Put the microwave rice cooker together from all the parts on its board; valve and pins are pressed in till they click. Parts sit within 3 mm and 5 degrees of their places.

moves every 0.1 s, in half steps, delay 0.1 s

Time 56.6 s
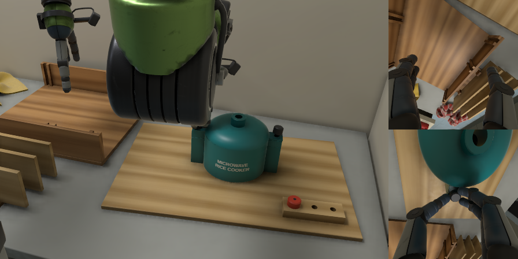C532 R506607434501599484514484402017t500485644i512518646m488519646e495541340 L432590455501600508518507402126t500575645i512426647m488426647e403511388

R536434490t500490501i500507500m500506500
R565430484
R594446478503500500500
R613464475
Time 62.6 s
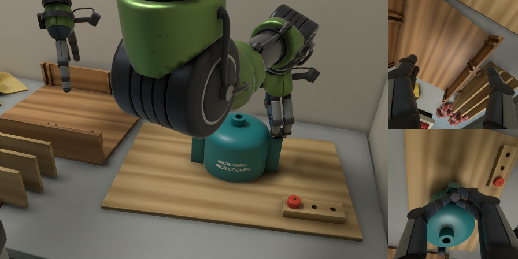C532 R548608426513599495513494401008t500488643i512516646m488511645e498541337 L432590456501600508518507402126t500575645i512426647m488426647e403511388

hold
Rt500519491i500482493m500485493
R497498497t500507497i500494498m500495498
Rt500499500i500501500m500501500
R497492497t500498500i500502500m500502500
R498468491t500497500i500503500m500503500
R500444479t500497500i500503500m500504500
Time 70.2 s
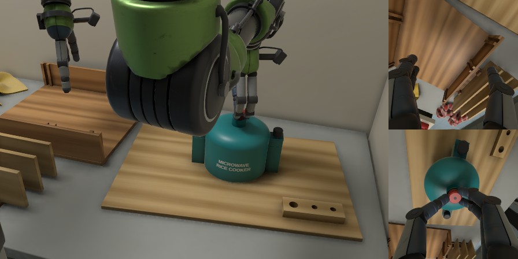C532 R528599429502600490514490401015t500485644i512517646m488517646e496541337 L431591456501600508519507402126t500575645i512426647m488426647e403511388

hold
hold
hold
R499498498t500513495i500488496m500488496
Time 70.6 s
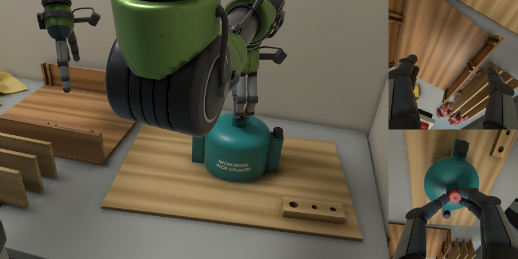C532 R528599429501600491514490401015t500485644i512517646m488517646e496541337 L432590456501600508519507402126t500575645i512426647m488426647e403511388

R499500498t500499500i500499500m500499500
Rt500499500i500501500m500501500
R497494497t500498500i500503500m500503500
R497476497t500498500i500504500m500504500
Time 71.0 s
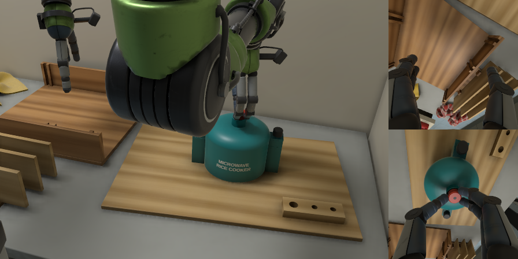C532 R528599429501600491514491401018t500483644i512518647m488518647e496541337 L432590455501600508518507402126t500575645i512426647m488426647e403511388

R497454497t500492500i500509500m500508500
R499426496t500482501i500516500m500515500
R498406494t500482501i500516500m500515500
R498394494
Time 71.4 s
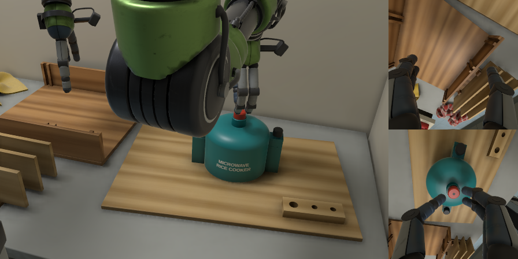C532 R528593429501600491514491401036t500474645i512527647m488527647e496541337 L432590456501600508518507402126t500575645i512426647m488426647e403511388

R496394493t500494500
R496410493
R498430494
R498458494m500501500
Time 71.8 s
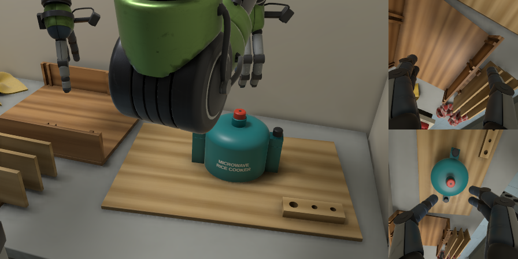C532 R528575428502600491514491401059t500461645i512538647m488537647e497541339 L432590455501600508518507402126t500575645i512426647m488426647e403511388

R499478496
hold
hold
hold
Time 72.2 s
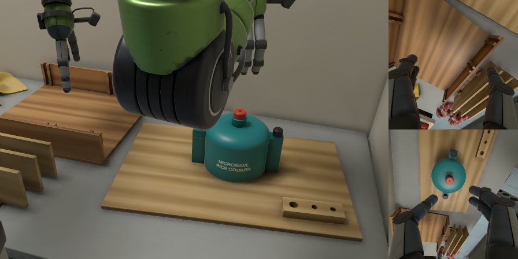C532 R528571428502600491514491401059t500461645i512538647m488538647e497541339 L432590456501600508518507402126t500575645i512426647m488426647e403511388

R516522497498502501500t500504500i500496500m500496500
R535550494t500512500i500488500m500488500
R555580490497506500500t500512500i500488500m500488500
R568600490497506500500t500507499i500494499m500494499
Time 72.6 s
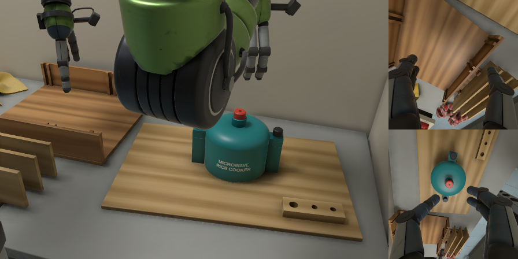C532 R531576427501599490513490401046t500468645i512531647m488531647e498541340 L431590455501600508518507402126t500575645i512426647m488426647e403511388

R575610489499508498500t500502500i500497500m500497500
R576610488499508498500t500507499i500494499m500494499
R566596488499506498500t500516495i500487497m500487497
R552576490499504498500t500503499i500497499m500497499
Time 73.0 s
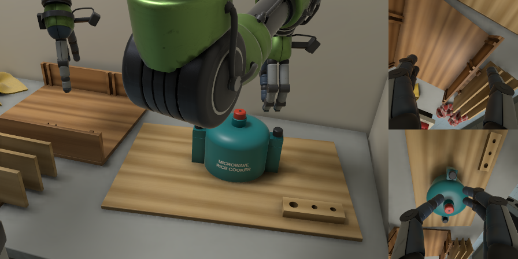C532 R545596426500599488508488401025t500479644i512521645m488521646e501541341 L432590456501600508518507402126t500575645i512426647m488426647e403511388

R532546494t500495502i500504501m500504501
R515522496t500491503
Rm500504501
R499500496
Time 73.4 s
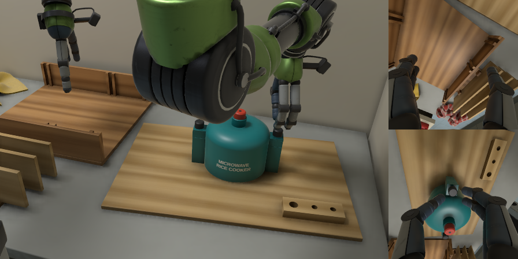C532 R549602425500599487507487401032t500475645i512524646m488524646e502540343 L432590456501600508518507402126t500575645i512426647m488426647e403511388

hold
hold
R497510500t500504500i500496500m500495500
R497522500
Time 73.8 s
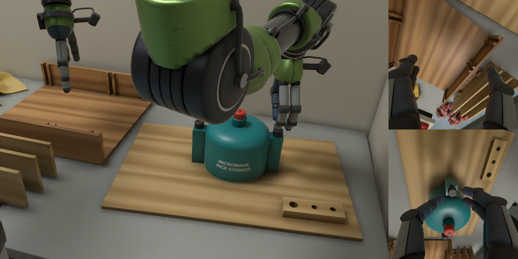C532 R549602425501599488507488401034t500474645i512525646m488525646e502540342 L432590455501600508518507402126t500575645i512426647m488426647e403511388

R497530500t500504500i500495500
R496528498t500504500i500495500m500495500
R496518498t500504500i500496500
R496510498t500504500i500495500m500495500
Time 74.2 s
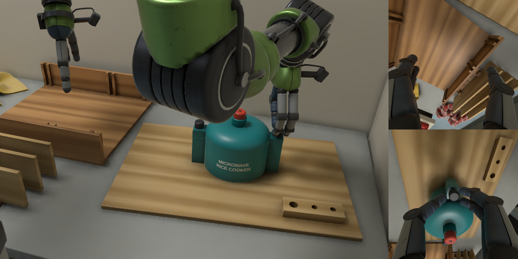C532 R549607425501599487507487401022t500479645i512519646m488519646e502540343 L432590456501600508518507402126t500575645i512426647m488426647e403511388

Rt500504500i500495500m500495500
Rt500504500i500495500m500495500
Rt500504500i500501500m500495500
Rt500504499i500496499m500496499
R499498498t500516492i500486494m500488494
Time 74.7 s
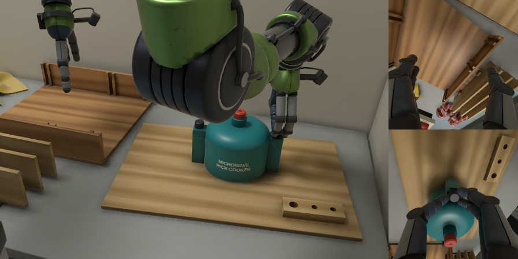C532 R549608425501599488507488401014t500484646i512516647m488514647e502540343 L432590455501600508518507402126t500575645i512426647m488426647e403511388

Rt500522489i500481492m500483492
R499502498
R499508498i500482492m500484493
R499514498
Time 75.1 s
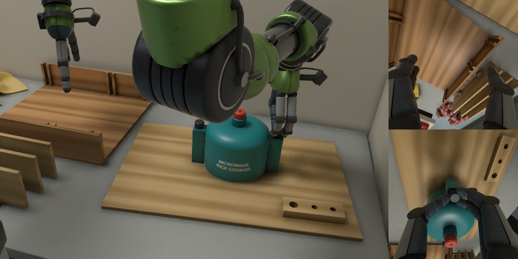C532 R549608426501599488507488401010t500487644i512515646m488512646e502540343 L432590456501600508518507402126t500575645i512426647m488426647e403511388

R500518497t500522489i500479491m500482492
R500518497t500525487i500477490m500480491
Rt500527484i500475488m500477489
Rt500527485
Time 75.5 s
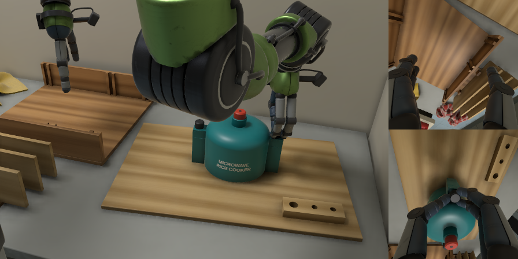C532 R549609426501599488507488401009t500487643i512515646m488512645e502540343 L431590455502600508518507402126t500575645i512426647m488426647e403511388

R499514496t500526485i500474488
hold
Rt500527485i500475489
R499508496
R499500496
R499492496
R500490497
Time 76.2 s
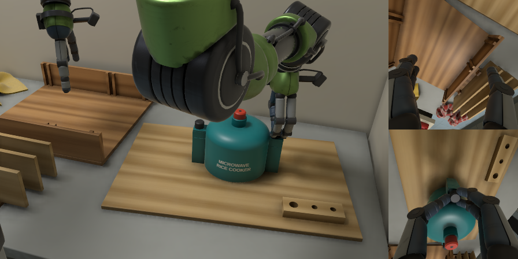C532 R549609426501599488507488401009t500487643i512515646m488512645e502540343 L431590455502600508518507402126t500575645i512426647m488426647e403511388

R500488497
Rt500525487i500478490m500480491
Rt500520490i500482492m500484493
Rt500519491i500482493
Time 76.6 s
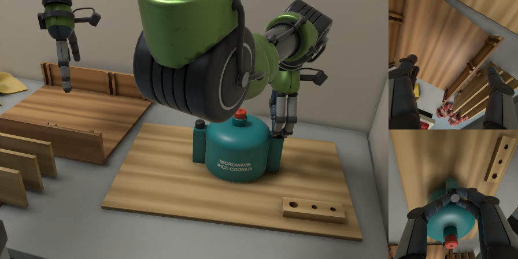C532 R549608426501599487507487401009t500487644i512514646m488512646e502540343 L432591456501600508518507402126t500575645i512426647m488426647e403511388

Rm500485493
hold
hold
hold
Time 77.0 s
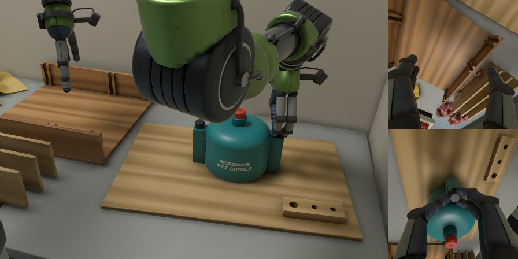C532 R549608426501599488507488401009t500487644i512515646m488512646e502540343 L432590456501600508518507402126t500575645i512426647m488426647e403511388

hold
R497494497
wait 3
R499500498
R499504498
R499504498
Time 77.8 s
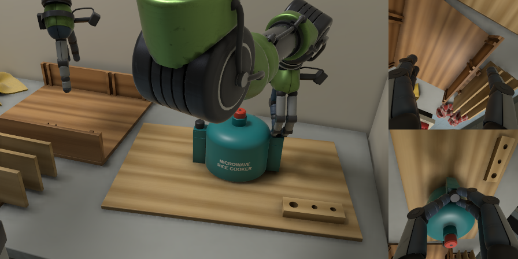C532 R549608426501599488507488401009t500487644i512515646m488512646e502540343 L432590456501600508518507402126t500575645i512426647m488426647e403511388

hold
R496500498t500521489i500481492m500484493
Rt500524487i500479490m500481491
Rt500526485i500476489m500479490
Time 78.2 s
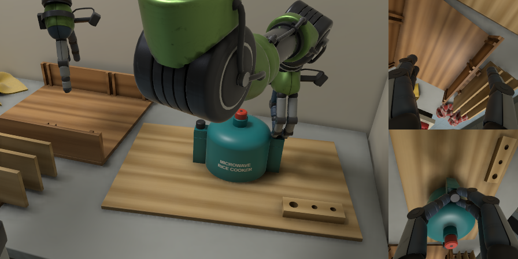C532 R549608426501599488507488401009t500487644i512515646m488512646e502540343 L432590455501600508518507402126t500575645i512426647m488426647e403511388

Rt500528484i500475488m500478489
hold
Rt500515493i500487495m500488495
Rt500499500i500499500m500500501
Rt500498500i500501500m500501500
Rt500498500i500502500m500503500
Rt500497500i500503500m500503499
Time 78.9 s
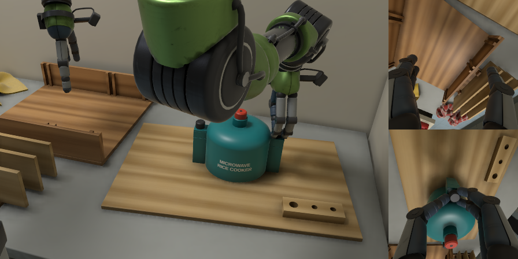C532 R549608426501599488507488401013t500485644i512516647m488513647e502540343 L432590455501600508518507402126t500575645i512426647m488426647e403511388

Rt500492501i500508500m500510500
Rt500483501i500518499m500519500
Rt500480501i500520500m500521501
Ri500514500
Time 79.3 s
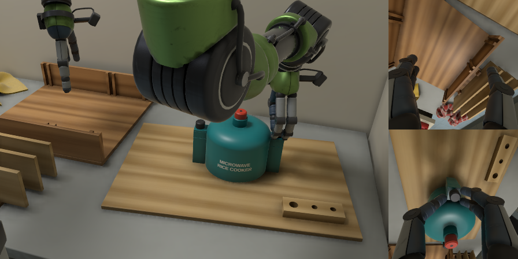C532 R549608426501599488507488401038t500473645i512529646m488526646e502540343 L432590456501600508519507402126t500575645i512426647m488426647e403511388

Ri500506500m500508500
Rt500497500
hold
Rt500499500
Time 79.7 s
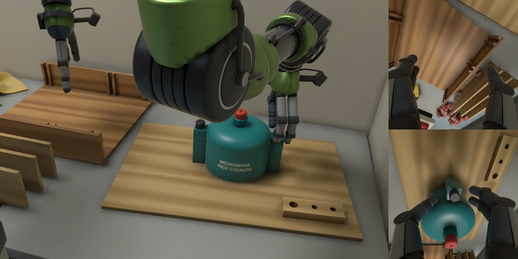C532 R549608426501599488507488401059t500462645i512538646m488538647e502540343 L432590455501600508518507402126t500575645i512426647m488426647e403511388

R499496498
R497484497
R496462498
R487436498
R476412502
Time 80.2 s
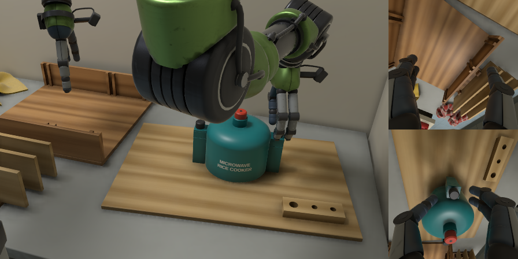C532 R549605426501599488507488401060t500461645i512538646m488538647e502540343 L432590456501600508518507402126t500575645i512426647m488426647e403511388

R466398503
R460390502
R457388502
R457388502
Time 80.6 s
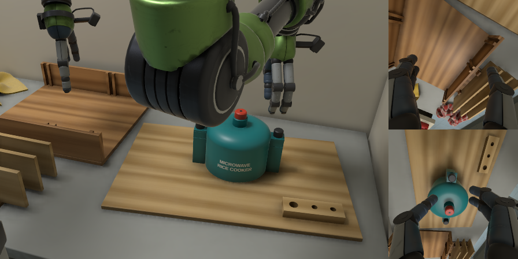C532 R543589426501599488507488401060t500461645i512538646m488538647e500541341 L432590455501600508518507402126t500575645i512426647m488426647e403511388

R461400504
R469418503
R477444501
R486468499
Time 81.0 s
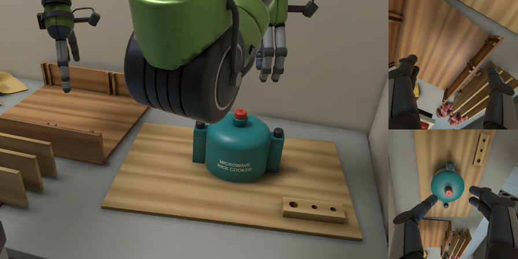C532 R537572427501599488507488401060t500461645i512538646m488538647e500541343 L432590456501600508518507402126t500575645i512426647m488426647e403511388

hold
hold
hold
hold
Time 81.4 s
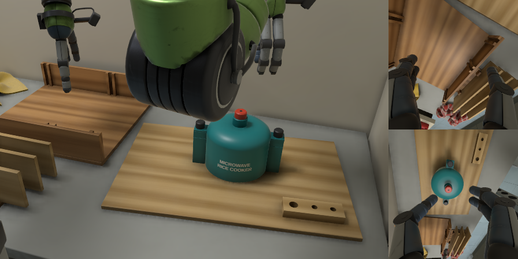C532 R536571427501599488507488401060t500461645i512538646m488538647e500540343 L432590456501600508518507402126t500575645i512426647m488426647e403511388

hold
hold
R497500497
hold
